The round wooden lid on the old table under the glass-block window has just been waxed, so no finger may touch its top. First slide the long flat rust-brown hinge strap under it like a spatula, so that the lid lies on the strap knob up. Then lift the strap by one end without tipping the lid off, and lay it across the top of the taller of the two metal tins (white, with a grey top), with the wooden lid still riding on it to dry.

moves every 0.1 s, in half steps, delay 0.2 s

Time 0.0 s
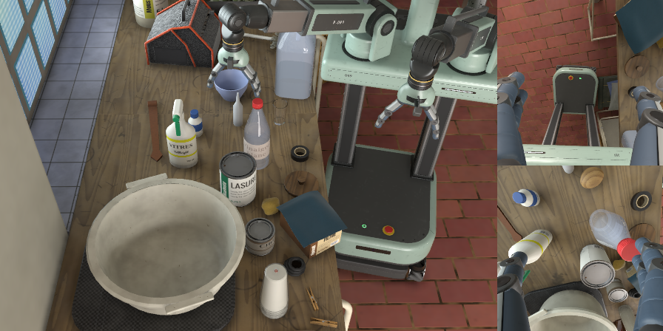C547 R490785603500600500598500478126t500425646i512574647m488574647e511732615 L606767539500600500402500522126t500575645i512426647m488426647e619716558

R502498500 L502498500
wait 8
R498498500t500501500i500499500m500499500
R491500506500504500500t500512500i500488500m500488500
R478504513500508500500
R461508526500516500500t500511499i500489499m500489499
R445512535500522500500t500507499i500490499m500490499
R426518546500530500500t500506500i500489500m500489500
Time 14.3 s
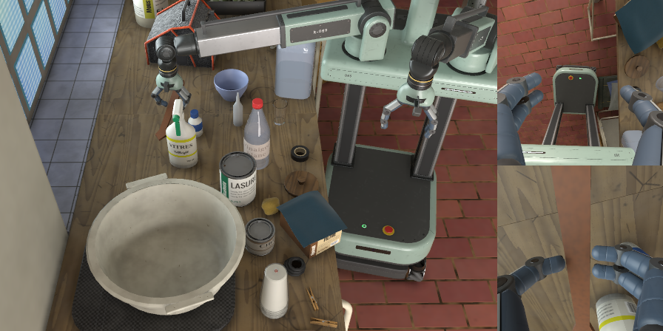C547 R437836642500600500598500478029t500475631i512520630m488521630e463771646 L606767539500600500402500522091t500557646i512449647m488449647e619716558

R551408490500548500500 L502508501503502503500t500492500i500504500m500504500
R554410485500548500500 L503518503507504504500t500491500
R558412483500546500500 L502528508510506508500t500499500i500504500m500504500
R563416479498546500500 L502540510515508511500t500491499i500512499m500512499
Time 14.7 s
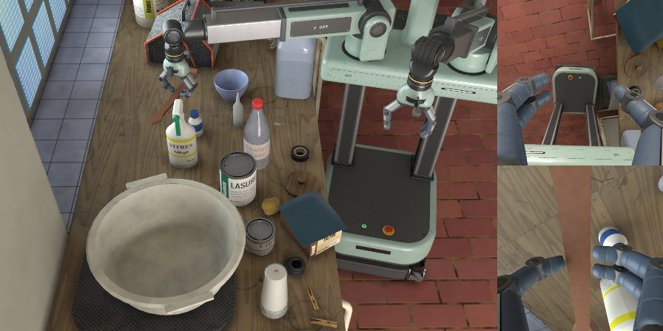C547 R444820641500600500588500452029t500475630i512521630m488521630e471758645 L606768539499600501403499522074t500548646i512457647m488457647e620717557

R570418475498546500500 L501550514518510516500t500498500i500501500m500501500
R575418470500546500500 L503560520521512522500t500494500i500503500m500503500
R579420467500546498500 L503566524524514525500t500501500i500495500m500495500
R584424462500544498500 L503570530528514531500i500496500m500496500
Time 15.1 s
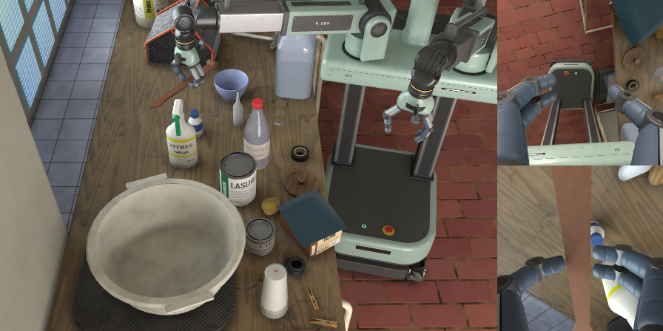C547 R455807638499600500572500431029t500475630i512521630m488521630e482747642 L606775541493599510404490526062t500542645i512463646m488463646e624724555

R589428457500544498500 L501570533530514534500
R595432451500542500500 L502568534531512538500
R600434446500540500500 L502562536530510540500
R605440439500536500500 L504554536528508543500
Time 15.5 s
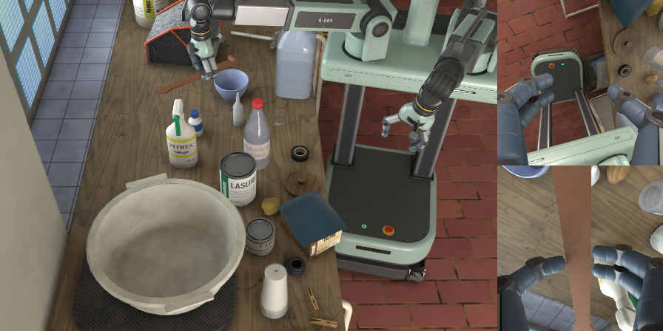C547 R469795631500600500552500414029t500475630i512521630m488521630e495738637 L605787547478594527410470531066t500543645i512459647m488459647e632737552

R610446433500534500500 L504546536526506543500
R613454429500530500500 L506540534525502546500
R616460426500528500500 L505532532523500546500
R618468423498524499500 L507524529521498548500
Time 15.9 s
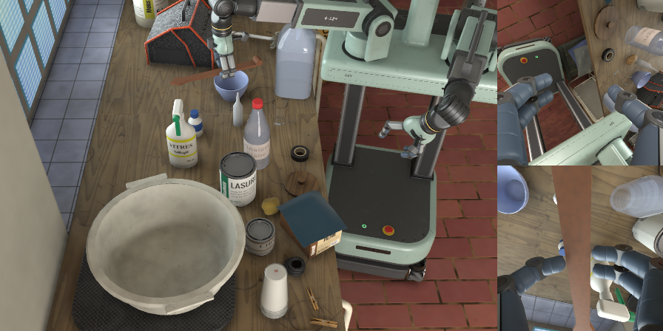C547 R486785621499600500532500405029t500475630i512521630m488521630e511731629 L605796553458580542422444528067t500543645i512459647m488459647e642752550

R619476421498522499500 L506518525521496548500
R621484419500520498500 L509512522520492549500
R623490418500518500500 L510506518518490549500
R623494418500518500500 L514500515516486550500
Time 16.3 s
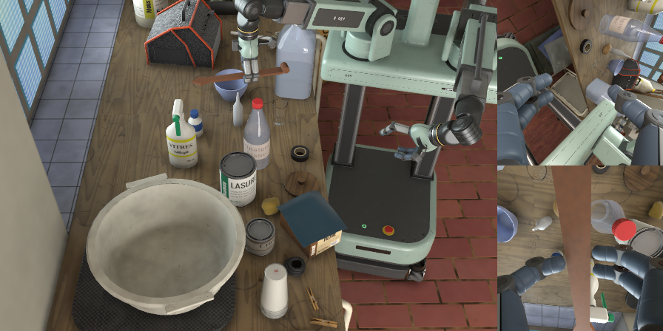C547 R505781608499600500519500402029t500475630i512521630m488521630e528729620 L605800558438560551440422518067t500543645i512459647m488459647e652765552

R621498421498516500500 L517494510514484550500
R621506421500516498500 L520490506514480550500
R622512423500516498500 L523486501512478551500
R624516422500516498500 L528484496510476551500
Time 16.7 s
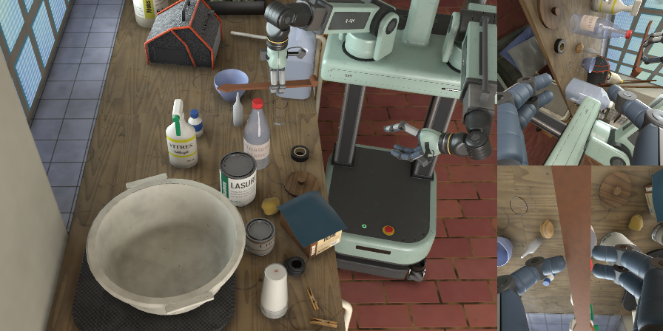C547 R526780595499600500508500400029t500475630i512521630m488521630e545729610 L607799561420534549464407507067t500543645i512459647m488459647e662776556

R624520424498516500500 L533480492509472549500
R624524426498518500500 L537480489508472545500
R623526426500518500500 L536480488508472541500
R619528429500518498500 L536482488504474536500
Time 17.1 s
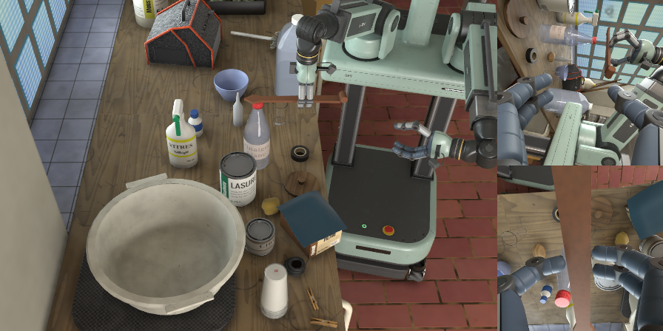C547 R546784582499600500499500400029t500475630i512521630m488521630e561732600 L611796560408507538492400498067t500543645i512459647m488459647e672787562

R616530432500516498500 L534482486503476532500
R603528441498514499500 L528484489504480526500
R587524451498512500500 L524488490503482520500
R565516462500510500500 L517492494501488514500
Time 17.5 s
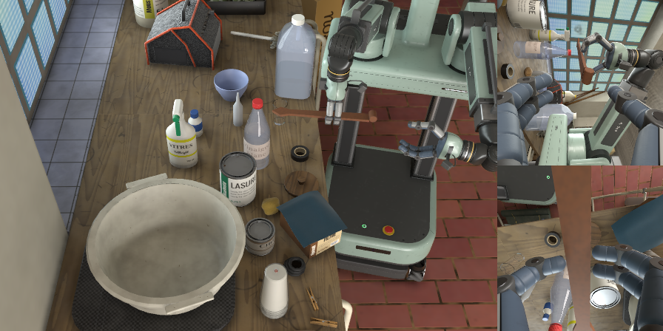C547 R566789570499600501489500401029t500475630i512521630m488521630e576737591 L617792557404486524513401495067t500543645i512459647m488459647e678793567

R545512473 L511494495502492508500
R525506486500504498500 L505496497501496504500
hold
hold
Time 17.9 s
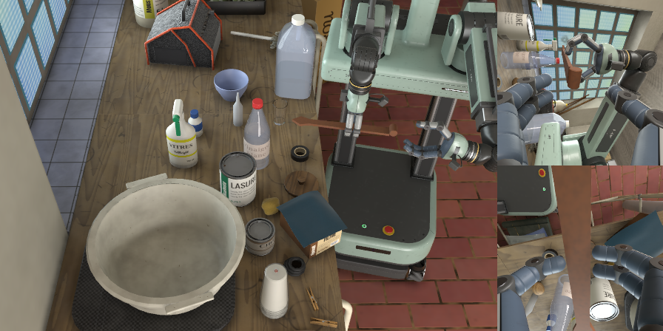C547 R577792564499600501484500401029t500475630i512521630m488521630e583739587 L620791556404478517521402495067t500543645i512459647m488459647e679795569

hold
hold
R500496500
hold
hold
R498496499
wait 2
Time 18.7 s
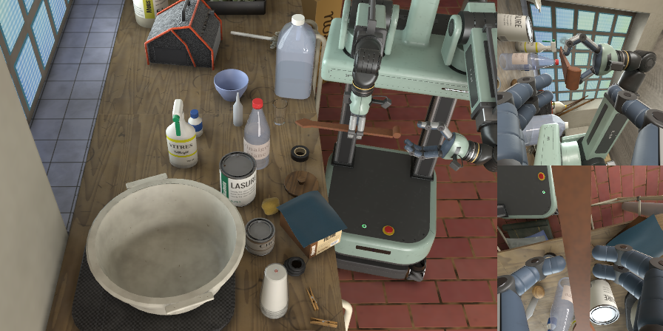C547 R578793563499600500483500401029t500475630i512521630m488521630e583739587 L620791556404478517522403495067t500543645i512459647m488459647e679795569

R500498500
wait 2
R500500500 L500500500
R500510500e502512500 L500510500e500512502
R500524500e502526500 L500526500e500528502
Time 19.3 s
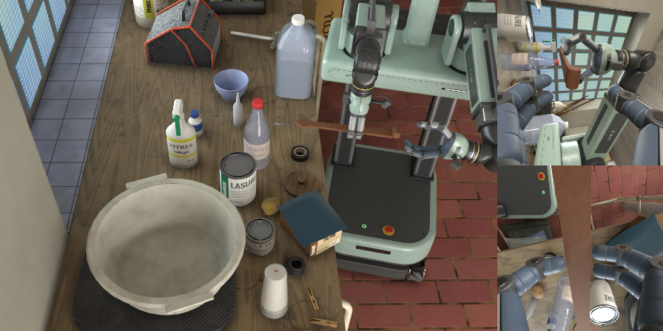C547 R578793563499600500483500401029t500475630i512521630m488521630e583739587 L620791556404478517522403495067t500543645i512459647m488459647e679795569

R500540500e502542501 L500542500e500544502
R500554500e502556501 L500556500e500558500
R500560500e502562501 L500562500e500564500
R500560500e502562501 L500562502e500564500
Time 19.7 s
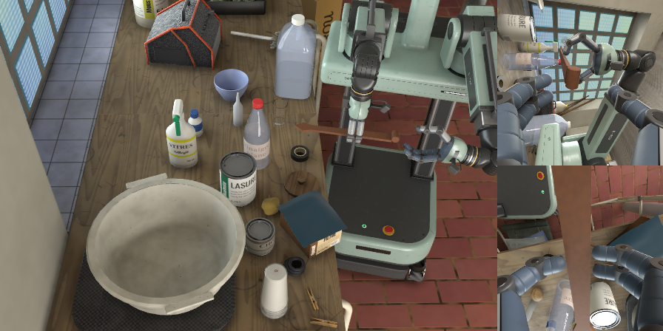C547 R578799563499600500483500401029t500475630i512521630m488521630e583745587 L620797556404478517522403495067t500543645i512459647m488459647e679801569

R500556500e502558501 L500558502e500560502
R500556502e502558501 L500556500e500558502
R500552502e500554502 L500554500e500556500
R500552500e500554500 L500554500e500556500
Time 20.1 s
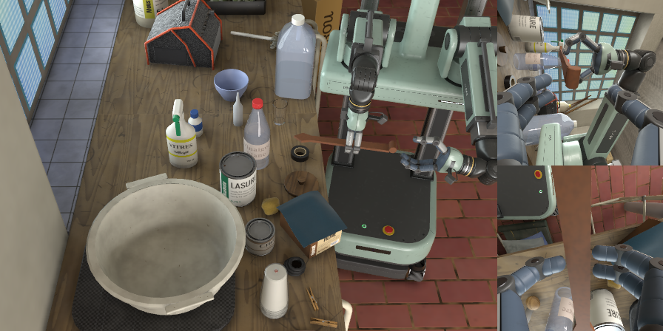C547 R578810563499600500483500401029t500475630i512521630m488521630e583755587 L620808556404478517522403495067t500543645i512459647m488459647e679812569

R500552500e500554500 L500554500e500556500
R500554500e502556500 L500554500e500558500
R500554500e502556500 L500554500e500558500
R500548500e502552500 L500550500e500554502
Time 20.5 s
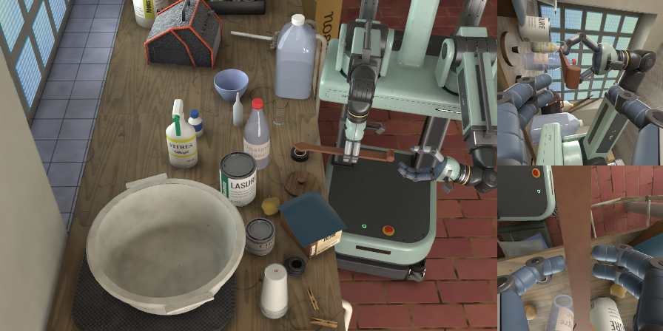C547 R578819563499600500483500401029t500475630i512521630m488521630e583765587 L620817556404478517522403495067t500543645i512459647m488459647e679821569

R500536500e502540500 L500538500e500542502
hold
Rt500518487i500488495m500488496
hold
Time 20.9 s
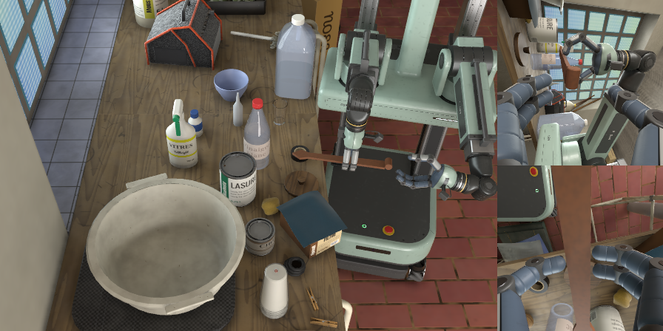C547 R578826563499600500483500401029t500475630i512521630m488521630e583772587 L620824556404478517522403495067t500543645i512459647m488459647e679828569

hold
L488502503t500495500i500505500m500505500
R500498500502500500500 L475502506
R500498500504500499500 L461500509t500495500i500505500m500505500
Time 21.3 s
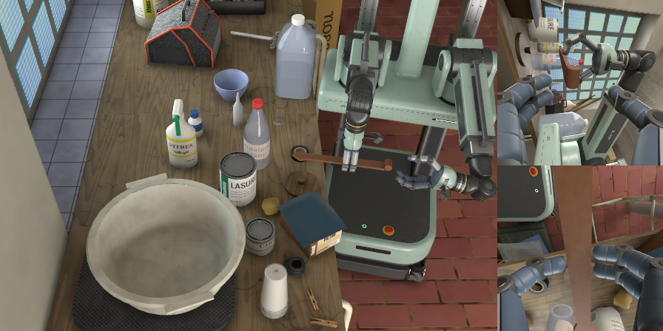C547 R578826563499600500483500401029t500476630i512521631m488522631e583772587 L620824556404478517522403495066t500542645i512459647m488459647e679829569

R500498500506500499500 L453500511t500495500i500505500m500505500
R500498500508500498500 L451500509t500495500i500505500m500505500
L449500510t500495500i500505500m500505500
R500496498506500499500 L449500510t500495500i500505500m500505500
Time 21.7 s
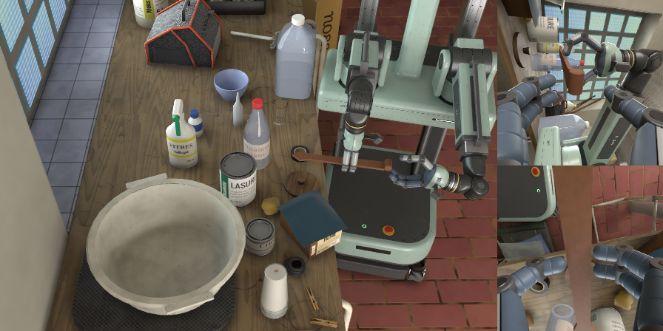C547 R578826563500600503483503402029t500476630i512521631m488522631e582772585 L613824558404478517522403496053t500536646i512465647m488465647e674829571

L451500509t500495500i500505500m500505500
L455502508t500495500i500505500m500505500
R500498500 L463504507t500495500i500505500m500505500
L466506506t500495500i500505500m500505500
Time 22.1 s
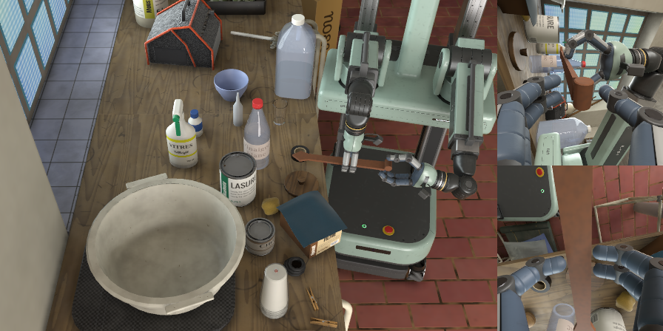C547 R578826563501600505483505402029t500476630i512521631m488522631e582772583 L604825559404478517522403495042t500530646i512471647m488471647e667829572

L470506505t500495500i500505500m500505500
L472508504t500495500i500505500m500505500
L476508503t500495500i500505500m500505500
L482506504t500495500i500505500m500505500
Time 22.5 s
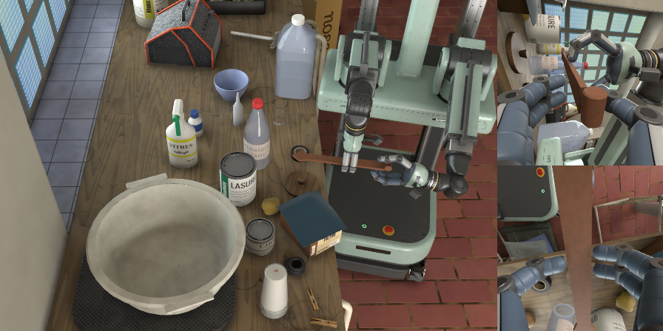C547 R578826563501600505483506402029t500476630i512521631m488522631e582772583 L599826560404478517522403495030t500524646i512477647m488477647e663830572

L490502502t500495500i500505500m500505500
Lt500495500i500505500m500505500
Rt500517489i500487494m500487494 Lt500495500i500505500m500505500
Lt500495500i500505500m500505500
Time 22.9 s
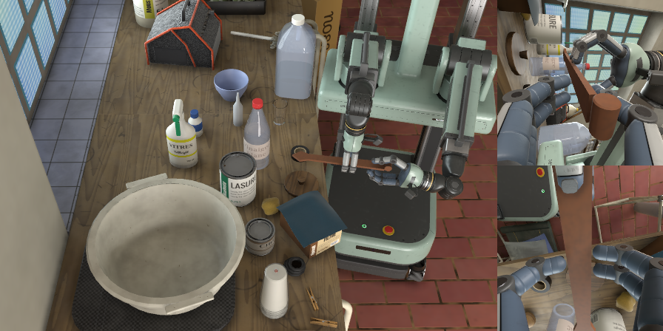C547 R578826563501600505483506402029t500476630i512521631m488522631e582772583 L597827560404478517522403495019t500518646i512482647m488482647e661831573

Lt500495500i500505500m500505500
Lt500495500i500505500m500505500
Lt500495500i500505500m500505500
Lt500497500i500505500m500505500
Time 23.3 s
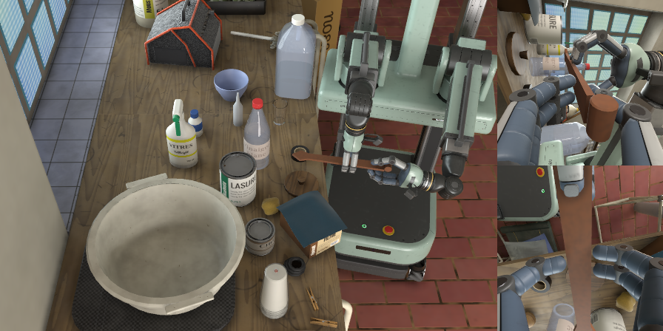C547 R578826563501600505483506402028t500476630i512521631m488522631e582772583 L597827560404478517522402495007t500512646i512488647m488488647e661831573

Lt500495498i500504498m500504498
Lt500485492i500511494m500512494
Lt500476486i500519490m500519490
Lt500474484i500521489m500521489
hold
Rt500515492i500491497m500489497 Li500520490
Rt500501506i500501508m500501508
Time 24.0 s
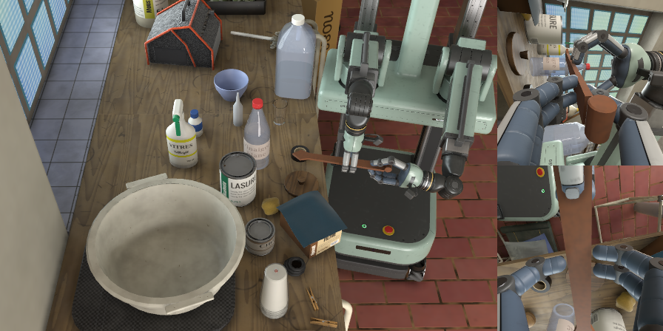C547 R578826563501600506483506402028t500476630i512521631m488522631e582772583 L596827560404478517521402496001t500509645i512491646m488491646e661830573

Rt500481517i500526518m500526518
R500500500t500459517i500547515m500546515
Rt500453509i500547506m500547506
hold
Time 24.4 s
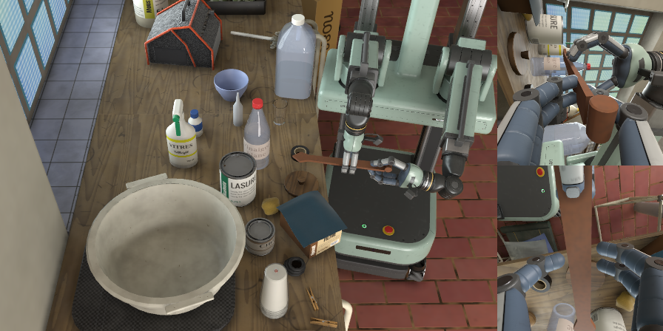C547 R578826563501600505483506402068t500459646i512544648m488544648e582772583 L597827560404478517521402496001t500509644i512491646m488490646e661830573

Rt500484497
R500498502t500494498m500504499
hold
R500490500i500501500 L504498499
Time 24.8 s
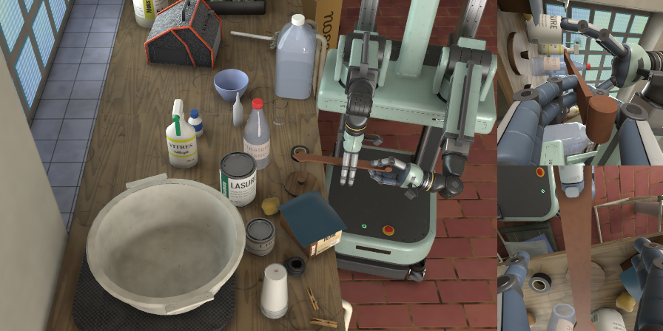C547 R578826563501600505483506402126t500426646i512573646m488574647e582772583 L597827560404479517521402496001t500509644i512491646m488490646e661830573

R498478500 L512502497
R496464499500506500500 L522506497
R490452500498514500500 L534510494500500500500
R480456501498528500500 L543514492
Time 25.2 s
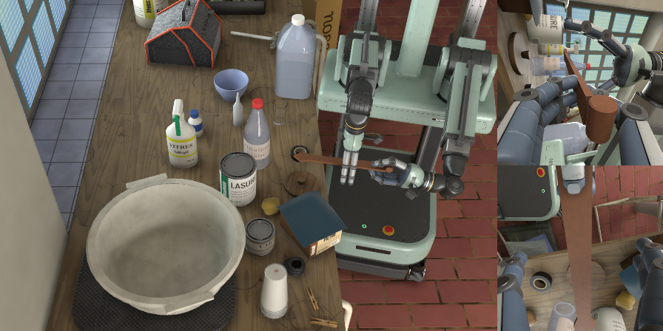C547 R577824563501600506482506402126t500425645i512574646m488574647e582770583 L598828560404479517521402496001t500509644i512491646m488490646e663831572

R470474503498540500500 L555518489500500498500
R460494503500552500500 L565522489500500498500
R454510505502560500500 L575526487500500498500
R448520506502566500500 L579528486500500498500
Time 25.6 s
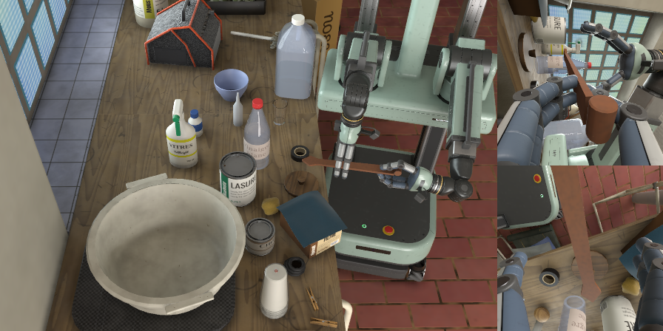C547 R573819563502600504463505407126t500425645i512574646m488574647e578766584 L607831558403480516519402496001t500509644i512491646m488490646e669833571

R448524508502570500500 L581528485499500496500
R446526508501570498500 L581530485499500496500
R447526510503570497500 L577532486499500496500
R447528510505570495500 L569538486
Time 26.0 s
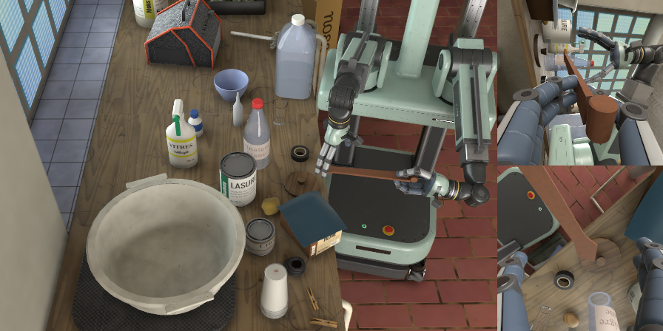C547 R564822564504600504430506428126t500425645i512574646m488574647e570769584 L620836556403483516517401497001t500509644i512491646m488490646e680836569

R449528510504570493500 L555548489500500498500
R449532512504568493500 L537556493500500498500
R447532512504568491500 L522560497
R447536512502568489500 L510558498500502498500
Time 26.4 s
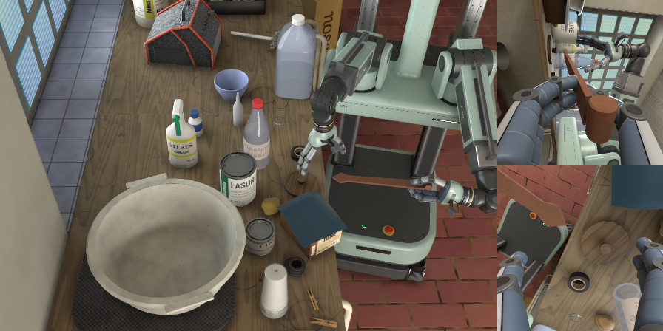C547 R556828566510599504408511462126t500425645i512574646m488574647e560773586 L630844554402485516515401497001t500509644i512491646m488490646e688841566

R447540512501568487500 L502552500
R453546511501562487500 L500542500
R461552511501552485500 L500532500500500500500
R471552507499538488500 L500520500
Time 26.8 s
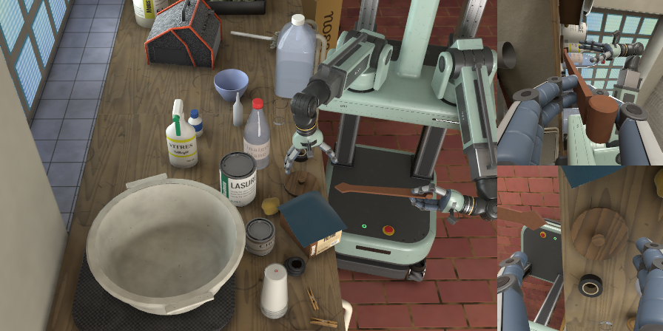C547 R547834568518598500402518499126t500425645i512574646m488574647e550779589 L631853554402486517514401497001t500509644i512491646m488490646e689849565

R483546506498522492500
R492534502499510494500
hold
hold
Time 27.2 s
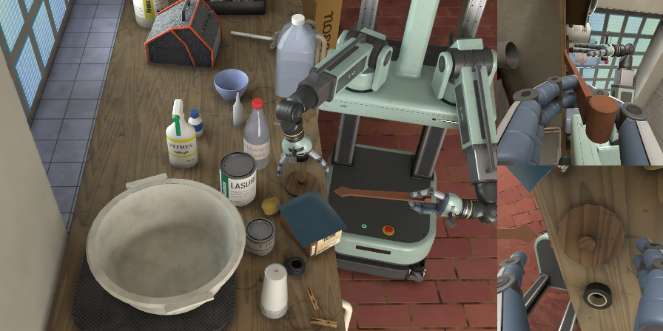C547 R544842569523597496404524516126t500425645i512574646m488574647e544786592 L631856554402487517513401497001t500509644i512491646m488490646e689851565

R500500500
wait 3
R502512500 L496498501
R502526500 L492498502
R506540499 L490500502
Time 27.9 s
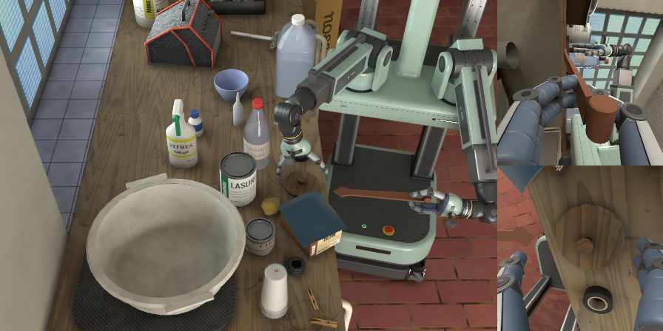C547 R544843569524597496404524516126t500425645i512574646m488574647e544787592 L631856554402487517513401497001t500509644i512491646m488490646e689851565

R510542498 L488500503
R518530496 L488502503
R526516496 L488500501
R532506495 L488500501500502500500
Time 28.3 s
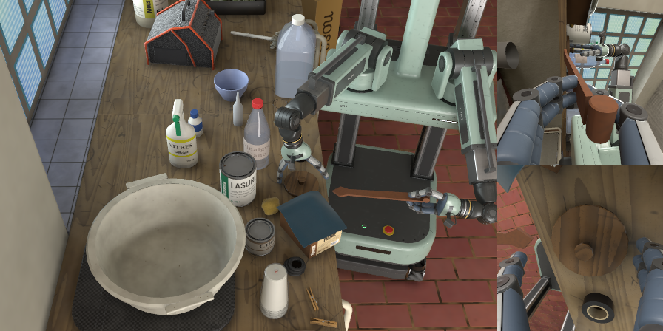C547 R545850569524597496404524516126t500425645i512574646m488574647e545792591 L630856554402487517513401497001t500509644i512491646m488490646e688851565

R536500494
R537500493 L494500501
R536498494
R536498494
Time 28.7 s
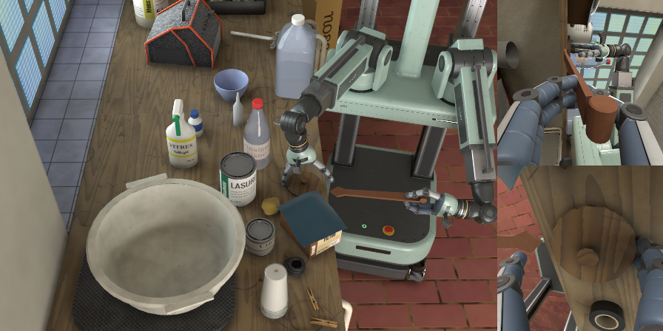C547 R550851568524597496404524516126t500425645i512574646m488574646e550793591 L628857554402487517512401497001t500509644i512491646m488490646e686851565

R536498494m500499500
R536498494
R532498495 L500496500
R522498497 L500490500
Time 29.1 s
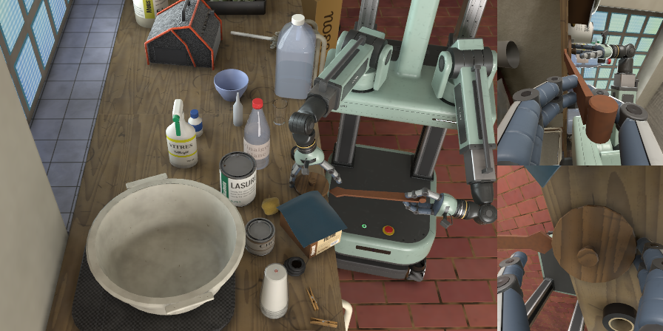C547 R556851567524597496404524516126t500425645i512574646m488574646e555793591 L628857554402487518512401497001t500509644i512491646m488490646e686851565

L500482500
L500476500
L500474500
L500474500
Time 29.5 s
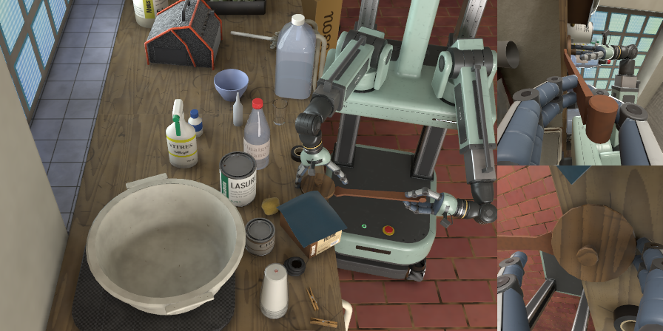C547 R559851566524597496404524516126t500425645i512574646m488574646e557793591 L628856554402488518512401497001t500509644i512491646m488490646e686849565

L498476500
L492484502
L482490504501500504500
L476496503
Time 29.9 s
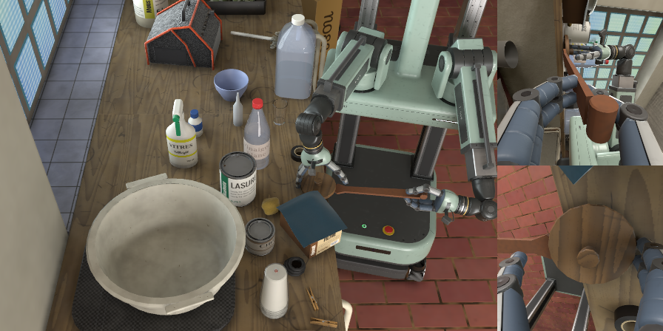C547 R559851566524597496404524516126t500425645i512574646m488574646e557793591 L627852554402488518512401497001t500509644i512490646m488490646e686846565

L472500504
L468504505499500504500
L464504506
L461506507501500504500
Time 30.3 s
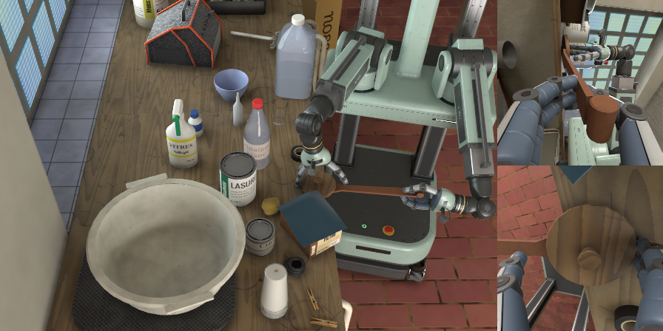C547 R559851566524597496404524516126t500425645i512574646m488574646e557793591 L624852555402487518512401497001t500509644i512490646m488490646e682847566

L461504507
L461504507501500506500
L461502507
L461502507
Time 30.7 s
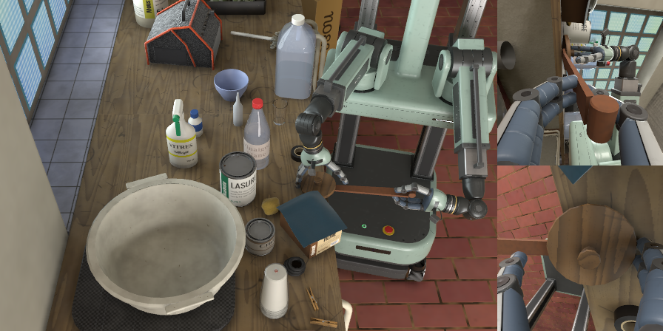C547 R559851566524597496404524516126t500425645i512574646m488574646e557793591 L617853556402487518513401497001t500509644i512490646m488490646e677848567

L461502507
L461502507501500504500
L461502507501500506500
L464502506
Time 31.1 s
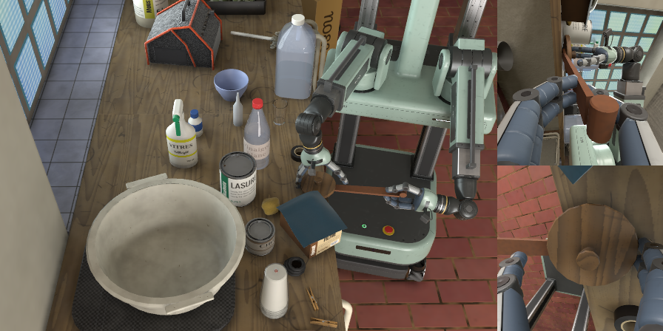C547 R559851566524597496404524516126t500425645i512574646m488574646e557793591 L611854557403486518514401497001t500509644i512490646m488490646e672849568

L469500507
L479498505
hold
hold
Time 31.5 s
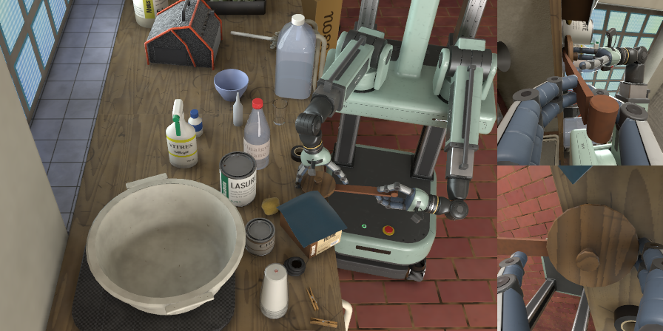C547 R559851566524597496404524516126t500425645i512574646m488574646e557793591 L605854558403484518515401497001t500509644i512490646m488490646e667850568

L500498500
hold
hold
hold
Lt500476486i500521490
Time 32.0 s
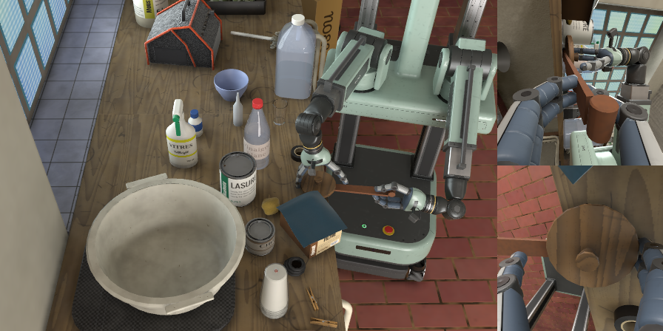C547 R559851566524597496404524516126t500425645i512574646m488574646e557793591 L604854559403484518515401497001t500509644i512491646m488490646e667850568

L500496500
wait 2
R494492501 L502496500
R490480500
R490460500
R494440501 L500494500
R496414501 L500488500500500508500
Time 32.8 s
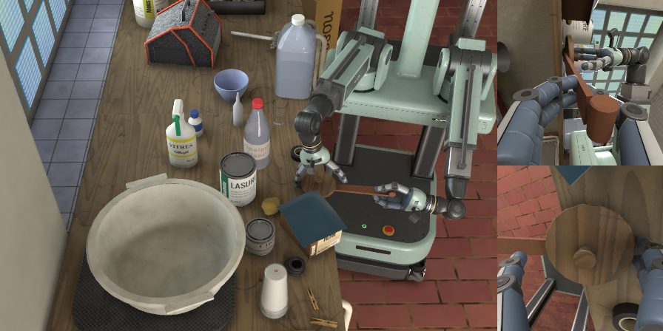C547 R558848566524597496404524516126t500425645i512574646m488574646e556791591 L604854558403484518515401497001t500509644i512491646m488490646e667850568

R496394499499502502500 L500480502501498512500
R488386491494502508500 L497470503501498514500
R480386484487504513500 L491458504502498516500
R471390474478504520500 L475446506501496514500
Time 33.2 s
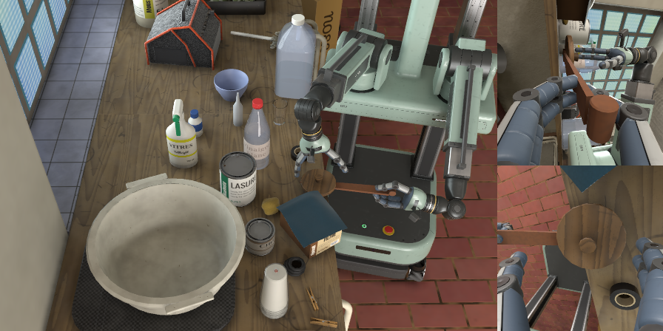C547 R557833566522597495404523516126t500425645i512574646m488574646e555779591 L604852559403481517519402497001t500509644i512491646m488490646e667850569

R464392469473506525500 L459436509502494510500
R460390468468506528500 L443430511501492506500
R460390468468506528500 L435424513501490504500
R465394473469506526500 L431420512501490504500
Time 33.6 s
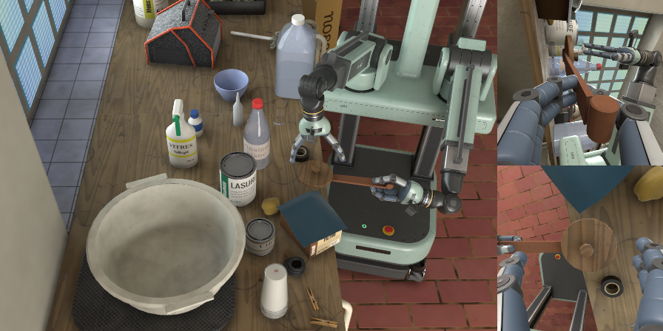C547 R551815561509598480402513517126t500425645i512574646m488574646e557764593 L598842560404476514524403497001t500509644i512491646m488490646e662844572

R469404481473506525500 L429420512500490502500
R476424487478506520500 L429422512500490502500
R484446491485504514500 L427424513501488504500
R492468494 L423432514501488504500
